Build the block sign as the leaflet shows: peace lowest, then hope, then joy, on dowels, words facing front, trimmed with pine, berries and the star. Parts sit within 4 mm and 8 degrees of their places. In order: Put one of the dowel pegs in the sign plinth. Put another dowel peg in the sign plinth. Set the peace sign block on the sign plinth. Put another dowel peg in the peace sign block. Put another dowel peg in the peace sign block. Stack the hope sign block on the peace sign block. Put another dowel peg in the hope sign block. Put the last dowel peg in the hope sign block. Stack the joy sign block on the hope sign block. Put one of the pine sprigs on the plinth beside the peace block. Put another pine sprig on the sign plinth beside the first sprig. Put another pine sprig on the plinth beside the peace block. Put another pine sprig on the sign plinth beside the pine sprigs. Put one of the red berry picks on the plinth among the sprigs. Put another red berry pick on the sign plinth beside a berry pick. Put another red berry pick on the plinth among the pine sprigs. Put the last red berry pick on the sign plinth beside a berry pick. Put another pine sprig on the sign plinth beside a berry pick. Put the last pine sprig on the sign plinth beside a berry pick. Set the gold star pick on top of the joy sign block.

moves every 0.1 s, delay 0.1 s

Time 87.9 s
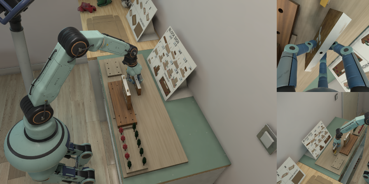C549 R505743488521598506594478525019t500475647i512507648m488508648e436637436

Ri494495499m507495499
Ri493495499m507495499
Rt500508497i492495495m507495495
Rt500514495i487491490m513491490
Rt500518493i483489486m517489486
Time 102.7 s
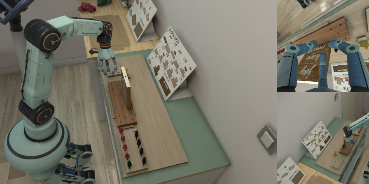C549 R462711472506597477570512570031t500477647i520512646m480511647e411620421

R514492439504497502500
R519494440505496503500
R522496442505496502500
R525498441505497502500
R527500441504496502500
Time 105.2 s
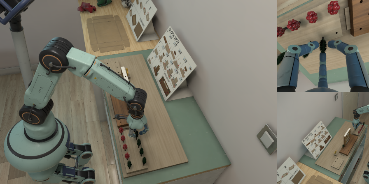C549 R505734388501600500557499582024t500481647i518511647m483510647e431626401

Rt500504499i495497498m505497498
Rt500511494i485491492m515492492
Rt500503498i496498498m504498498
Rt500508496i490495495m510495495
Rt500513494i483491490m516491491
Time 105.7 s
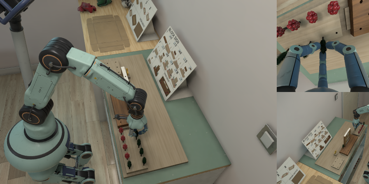C549 R505734388501600500557499582016t500485646i515508646m486508646e431626401

Rt500519491i476487485m523487486
R500499500t500518491m522487485
R500493500t500516491i478488486m522488486
R500486500t500514492i480489488m520489488
R500481500t500513493i481490489m518490489
R498478502t500512494i482490490m517490490
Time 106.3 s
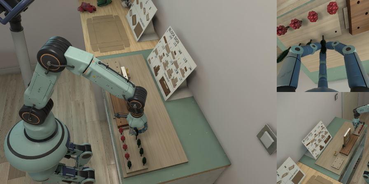C549 R505729388501600500557499582014t500487646i514508646m486508646e430625401

R491475509i483491491m516491491
R481475518t500510495
R470480530t500509496i484493492m515493492
R463486540i485493492
R460491547t500508496m514493493
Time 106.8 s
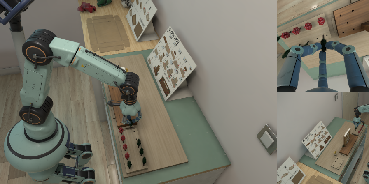C549 R495718398501600500557499582014t500487645i514508646m486507646e418620404

R461494550i486494493m513494493
R464496550t500507497i487494494m512494494
R466497552i488495494m512495494
R468498554t500506497
R470498555m511496494
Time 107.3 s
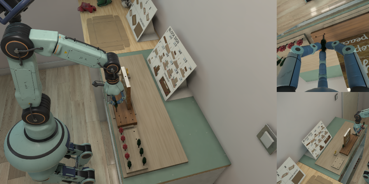C549 R475715425502600499557499582014t500487646i514508646m486507646e399615406

R473498558t500505498i489496495m510496495
R476499558
R480500560m511496495
R486500561
R495502563m510497496
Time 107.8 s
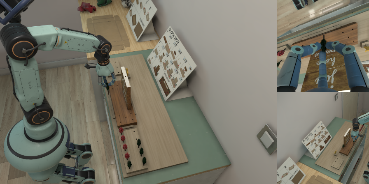C549 R461714456501600499557500582015t500487646i514508646m486508646e399615405

R505504562t500504498i490496496
R520507555i491497496m509497496
R532510548t500503498m509498496
R537512536i492497496
R535512524m508498497
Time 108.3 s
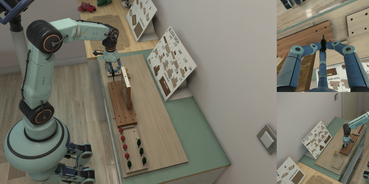C549 R469717485500600500557500582015t500487646i514509646m486508646e415621422

R526510513t500504498i489496495m510497495
R516509506t500506498i487495494m513495494
R508506502t500507497i486494493m514495493
hold
Rt500506497i487495493m513496494
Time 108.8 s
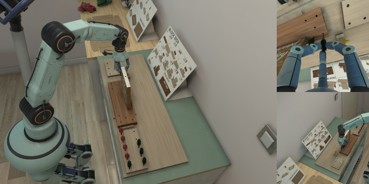C549 R479721490500600500557500582014t500487645i514509646m486508646e424627431

Rt500505498i488495494m512496495
R500501500t500504498i489496494m511497495
R501508499i489496495
R502515499t500503498
R502515499
R500511499t500504498i488496494m512496494
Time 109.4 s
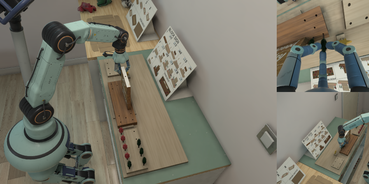C549 R480724490501600501557499582015t500487645i514509646m486508646e425628431

R500508499t500506498i486495494m513495494
R500510500t500508496i483493491m517494491
R500510500t500510495i480492489m519492489
Rt500511494i483490490m517490490
Rt500513494i481489489m519489489
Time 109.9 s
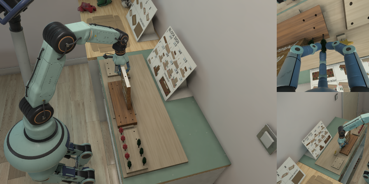C549 R480726489501600501557498582013t500488645i514508645m487508645e425628431

Rt500515492i478487487m521488487
R500508500t500517491i477487485m523487485
R500502500
R500495500t500516491m523488486
R500487500
R500481500
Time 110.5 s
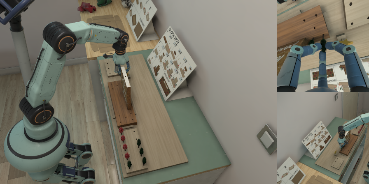C549 R480725489501600501557499582013t500488645i514508645m486507645e425628431

R500486500t500515492i478488487m522488487
R500493500
Rt500514492i479488487m521489487
Rt500514493i480489488m520490488
Rt500512493i482490489m518491489
Rt500511494i483491490m517491490
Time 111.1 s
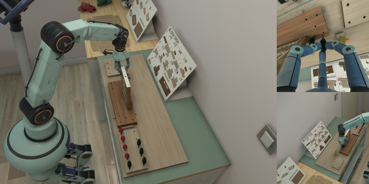C549 R480720489501600501557499582013t500487645i514507646m486507646e423627430

R500501500t500511495i484492491m516492491
R500508501t500510495i485492492
R500515501m515493492
R501515501
R500511500t500510495i486493492m514493492
R500508500i486493493
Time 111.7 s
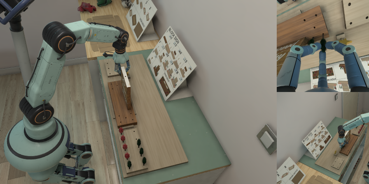C549 R480725490501600501557499582014t500487645i514507646m486507646e425628431

R500507500t500509496m513494493
Ri487493493
R500501500
hold
Rt500508496m512494494
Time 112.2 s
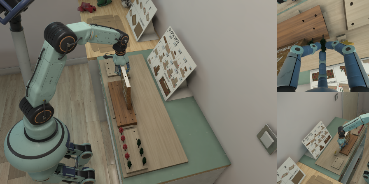C549 R480727490501600501557499582014t500487646i514507646m486507646e425629432

R500501500i488494494
R499504500500500499500m511495494
R498507500500500497500i489494494
R498508500
R499507500t500506498i492496496m509496496
Rt500502499i497498499m503499499
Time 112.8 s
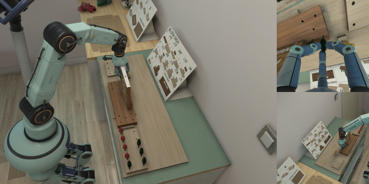C549 R479730490503600501557498582014t500487646i514507646m486507646e425629432

R500501500t500499500i501500500m499500500
R500501500t500497500i503502500m497502500
Rt500495500i504503500m496502500
Rt500490500i507505500m493505500
Ri505503500m495504500
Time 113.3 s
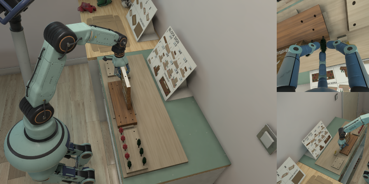C549 R479731490503600501557498582022t500482646i518510646m483509646e425629432

hold
Rt500498501
R500498500
R500492500t500505498i493496497m507496497
R500484500t500502500i498500501m501499501
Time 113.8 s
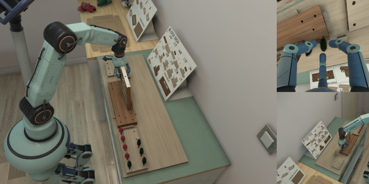C549 R479730490503600501557498582034t500475647i522512646m478512646e425629432

R499474500t500507497i492496497m508496497
R499466499t500498501i502502501m498502501
R497455494t500498501i502501501m498501501
R495447488500499500500m496502502
R494446478501498501500
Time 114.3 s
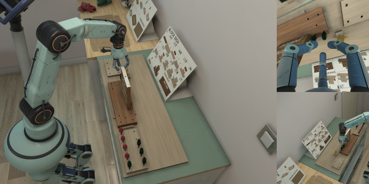C549 R478712488503600501557497582029t500477646i519511646m481511646e421625428

R495450468501496501500
R498461457502494501500
R500473448502492501500
R504484443503490501500
R508492441504488501500
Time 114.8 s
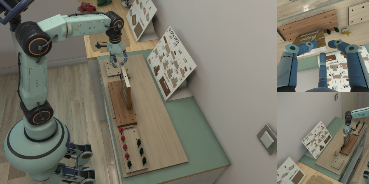C549 R477690466502600506548494588030t500477646i520511646m480511646e408618412

R511499441504487501500
R513504442504487501500
R514508442504487501500
R515510442504487500500
R516512443504487499500
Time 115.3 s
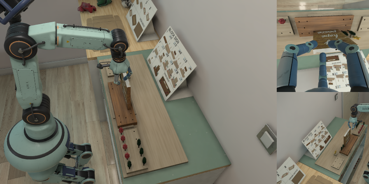C549 R483690438499599514528487595030t500477646i520511646m480511646e401616406

R517515443504487499500
R518517444504487499500
R518517444504488499500
R519518444505488499500
R519519446505487499500
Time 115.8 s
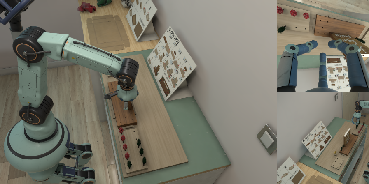C549 R493698405495597524502476597030t500477646i520511646m480511646e411618405

R520521447505488498500
R521522447504489498500
R521523446504490498500
R521525447503491498500
R522527448502494498500
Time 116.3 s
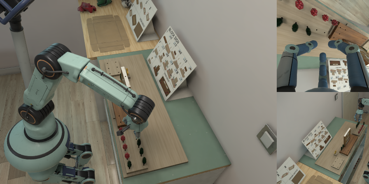C549 R504709377492594532481467592030t500477646i520511646m480511646e431626393

R522529450501496499500
R519530456501498499500
R515531465
R509530479
R504528492
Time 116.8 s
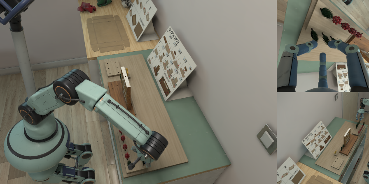C549 R513725354491594534475465590030t500477646i520511646m480511646e447642377

R502523498
R501517500
R500509500
hold
hold
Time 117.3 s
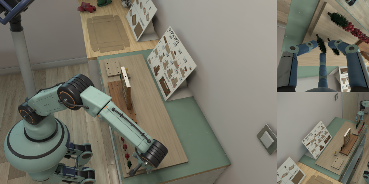C549 R514734353492594534475465590030t500477646i520511646m480511646e450646374

hold
Rt500505500i496498500m504498500
hold
Rt500505500i496498500m504498500
Rt500505500i496497500m504498500
Rt500503499i495497498m504497498
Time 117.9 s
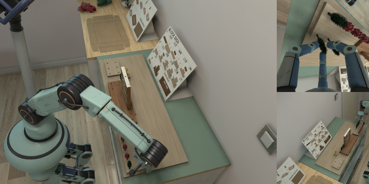C549 R514734353492594534475465591022t500482647i516510647m484510646e450646374

Rt500513493i483490490m516490490
Rt500521488i473485481m527484481
Rt500521487i474485481
R500497501t500522487i473484480m528485480
R500490501t500522487i472484479
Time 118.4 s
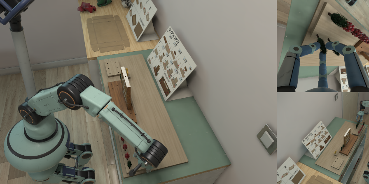C549 R514733353492594534475466591016t500485645i514508645m486508645e450646374

R500483500t500523486i471483477m529483478
R500479500
R504476505i471482477
R511472512
R515476524
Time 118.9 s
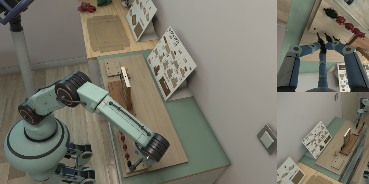C549 R515723354492594533475466591015t500485645i513508645m486508645e448643376

R514485540499500500500
R507493552
R497499559498500500500
R488503559498500499500
R481503559498500499500
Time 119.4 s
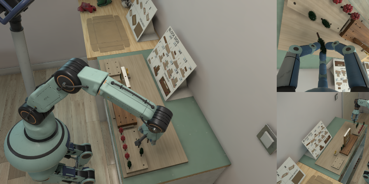C549 R518718379492595531475468591015t500485645i513508645m486508645e446638387

R477501558498500499500
R475499557498500499500
R474499555498500500500
R474499554
R476500549500499500500
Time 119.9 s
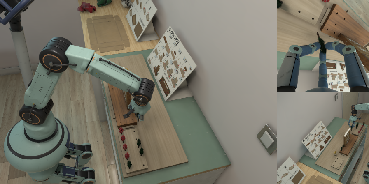C549 R505718410494596527475472593015t500485645i513508645m486508645e431626402

R479502541
R485505530
R491508518
R496507509
R498503503
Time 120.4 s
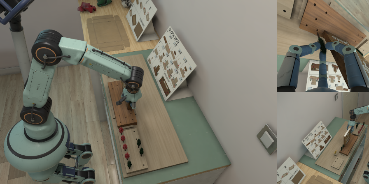C549 R497721427494596527474472593015t500485645i513508645m486508645e423622407

hold
hold
hold
R501508500
R501516500
R501515500
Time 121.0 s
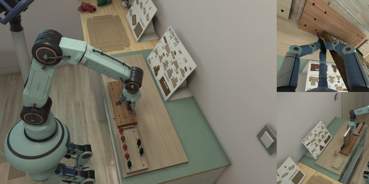C549 R496722427494596527474472593015t500485645i513508645m486508645e424622407

R500511500
R499508500
R500507500
hold
R500501500
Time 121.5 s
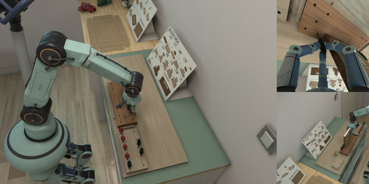C549 R497728428493596527474472593015t500485645i513508645m486508645e426624407

hold
hold
R500504500
R500508500
R500509500
R500507500t500518490i478486484m523488484
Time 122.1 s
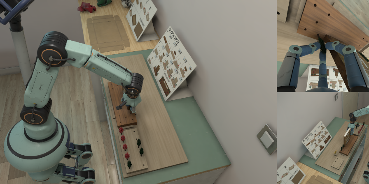C549 R496730427493596527474472593015t500485645i513508645m486508645e427624407

R500503500t500506497i492495496m509495496
R500500500t500499500i501500500m499500500
Rt500497500i502501500m497501500
Rt500496500i504502500m496502500
R500500500t500493500i506504500m494503500
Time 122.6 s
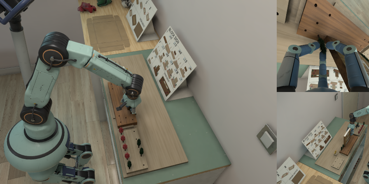C549 R497732427494596527474472593020t500482646i515509646m485509645e428625407

Rt500493501i506504501m495503501
Rt500496501i504502501
R500499500i501500501m499501501
R500492500t500505499i493496498m507497498
R500483500t500501500i499500500m500501500
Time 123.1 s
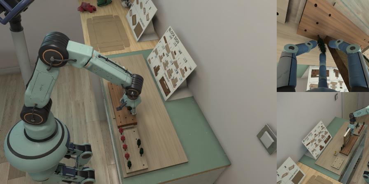C549 R497732427493596527474472593033t500475646i521512646m479512646e428625407

R501475496t500507498i492496497m508495497
R502471490499501500500t500499501i503502501m497501501
R505476474498501500500
R509481458496502500500i504502502
R511488446493504500500
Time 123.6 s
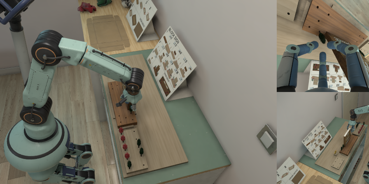C549 R498720422494596526475474593027t500478646i518511646m482510646e423622406

R510494441491506499500t500499500
R511499440489506498500
R512502440488506498500
R514505440489506498500
R516508441490506498500
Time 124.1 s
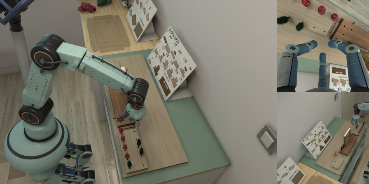C549 R504716391498599511484489598031t500477647i520512647m480511646e426623401

R514516448493505499500
R511522457496503499500
R508527473497501499500
R504529489
R501525498
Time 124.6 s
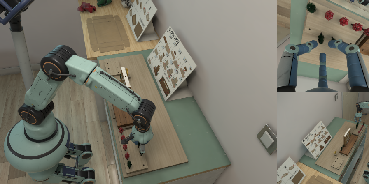C549 R511725366501600501491499600031t500477647i520512647m480511646e435629393

R500518500
R500510500
hold
hold
hold
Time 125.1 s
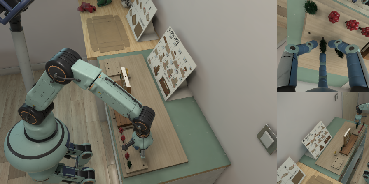C549 R511733365501600500491500600031t500477647i520512647m480511646e438631392

Rt500505500i495497500m504498500
hold
Rt500505500
Rt500505500i496498500m504498500
Rt500501500i499499500m501500500
Rt500507497i490494495m509495496
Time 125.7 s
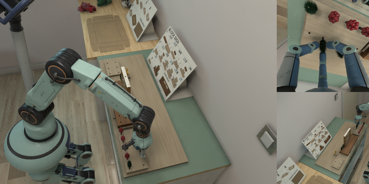C549 R511733365501600500491500600021t500482647i516509647m483509646e438631392

Rt500513493i482489489m517490490
Rt500517491i478487486m521488487
R500497500
R500490500t500517491i479489486m521488487
R500483500
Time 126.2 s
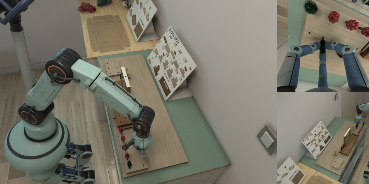C549 R511733365501600500491500600015t500485646i513507646m486508645e438631392

R500478500
R504474506t500516491m520488487
R511471517
R513474531
R508483543
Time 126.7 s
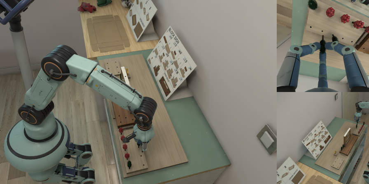C549 R512722367501600500491500600015t500485645i512507646m486508645e435629394

R497493551i479488486m521488486
R483502555
R475506556
R473506556
R476506551
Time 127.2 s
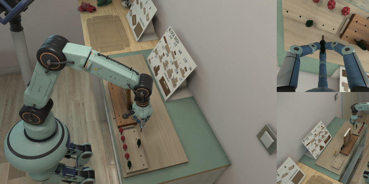C549 R509718395501600499491501600015t500485645i512507646m486508645e427624403

R481505543
R487505533
R492506522
R496505512t500517491m521487486
hold
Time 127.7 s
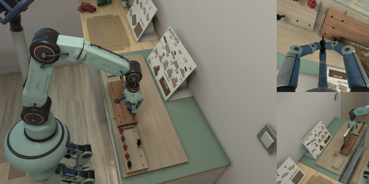C549 R499721416501600500491501600015t500485645i512507646m486508645e421621408

R500500501
hold
R500500500
R500505500
R500512500
R500515500
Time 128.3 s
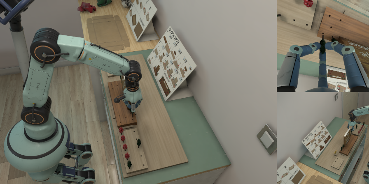C549 R499722417501600500491500600015t500485645i512507646m486508645e421621408

R501513500
R500509500
R500507500
R500505500
R500503500
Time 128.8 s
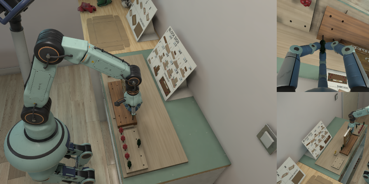C549 R499728417501600500491500600015t500485645i512507646m486508645e424623409

hold
hold
hold
R500504500
R500508500
R500509500
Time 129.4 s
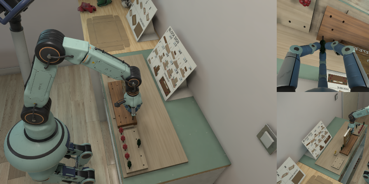C549 R499730417501600500491500600015t500485645i512507646m486508645e424623409

R500507500t500513493i484491490m516490490
Rt500504498i494497497m506496497
R500500500t500499500i501500500m499500500
Rt500497500i503502500m497502500
Rt500495500i504502500m496503500
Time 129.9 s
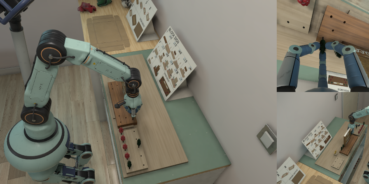C549 R499732417501600500491500600018t500483646i514508646m484508646e426624409

Rt500492500i508505500m494504500
Rm495503501
Rt500496501i505503501m497502501
hold
hold
